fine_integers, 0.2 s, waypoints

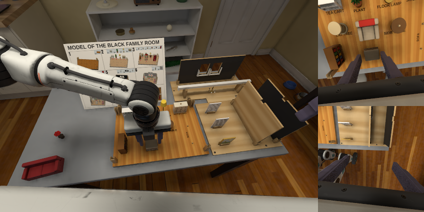R 330 -410 288, 0 0 -100, 5 -100 0, 128. L 333 41 74, 1 0 -100, 16 -99 0, 56. Base. Head 2 54. Camera 143 2 562, 59 2 -81, 3 -100 0
32983,-40993,28753,-31391,-811,61,12800,33261,4128,7378,31308,2519,202,5637,0,0,0,332,9439

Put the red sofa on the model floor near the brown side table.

32969,-40951,28746,-31393,-811,61,12800,33233,5709,9936,31271,3335,263,5637,18,0,0,340,9435
